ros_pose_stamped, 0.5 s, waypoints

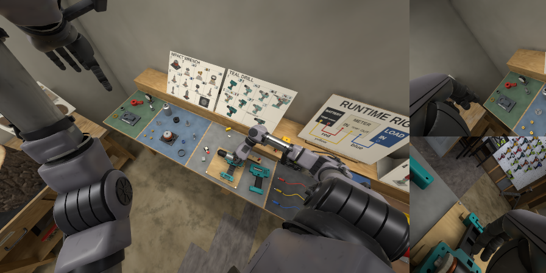R 292 -406 904, 24 10 -97, -34 94 2, 43, tips 15 19 124, 23 77 125, 5 77 125, -11 40 65, -27 38 59. L 620 -51 1498, 0 0 -100, -100 0 0, 96, tips 15 12 123, 26 -105 124, 5 -106 125, -16 -106 122, -40 -102 103. Base. Head -42 61. Camera 208 -45 1725, 36 -33 -87, -67 -74 0
right_pose: {position: {x: 0.2919, y: -0.4060, z: 0.9038}, orientation: {x: -0.170, y: 0.977, z: 0.032, w: 0.127}}
right_gripper: {position: 0.0427}
right_thumb: {thumb_x: 0.0152, thumb_y: 0.0189, thumb_z: 0.1244}
right_index: {index_x: 0.0232, index_y: 0.0767, index_z: 0.1253}
right_middle: {middle_x: 0.0050, middle_y: 0.0766, middle_z: 0.1250}
right_ring: {ring_x: -0.0113, ring_y: 0.0402, ring_z: 0.0655}
right_little: {little_x: -0.0271, little_y: 0.0377, little_z: 0.0594}
left_pose: {position: {x: 0.6204, y: -0.0506, z: 1.4979}, orientation: {x: 0.707, y: -0.707, z: 0.000, w: 0.000}}
left_gripper: {position: 0.0960}
left_thumb: {thumb_x: 0.0150, thumb_y: 0.0120, thumb_z: 0.1231}
left_index: {index_x: 0.0259, index_y: -0.1054, index_z: 0.1244}
left_middle: {middle_x: 0.0050, middle_y: -0.1062, middle_z: 0.1253}
left_ring: {ring_x: -0.0161, ring_y: -0.1063, ring_z: 0.1217}
left_little: {little_x: -0.0397, little_y: -0.1020, little_z: 0.1032}
base: {forward: 0.0000, left: 0.0000, turn_left: 0.000}
head: {pan: -0.739, tilt: 1.061}

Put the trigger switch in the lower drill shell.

right_pose: {position: {x: 0.4061, y: -0.3726, z: 0.9208}, orientation: {x: -0.032, y: 0.998, z: 0.004, w: 0.060}}
right_gripper: {position: 0.0442}
right_thumb: {thumb_x: 0.0152, thumb_y: 0.0169, thumb_z: 0.1244}
right_index: {index_x: 0.0233, index_y: 0.0759, index_z: 0.1253}
right_middle: {middle_x: 0.0050, middle_y: 0.0765, middle_z: 0.1260}
right_ring: {ring_x: -0.0113, ring_y: 0.0393, ring_z: 0.0660}
right_little: {little_x: -0.0271, little_y: 0.0378, little_z: 0.0591}
left_pose: {position: {x: 0.6207, y: -0.0502, z: 1.4981}, orientation: {x: 0.707, y: -0.707, z: 0.000, w: 0.000}}
base: {forward: 0.0001, left: 0.0001, turn_left: 0.000}
